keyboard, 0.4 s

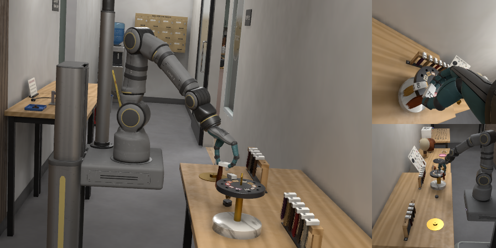R 154 404 1484, 2 100 -1, 84 -3 -55, 31, tips 13 16 104, 18 60 105, 3 60 105. Base. Camera 594, 2 19 98, 100 -8 0

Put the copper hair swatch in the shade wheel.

> a3 f13 s8 x15
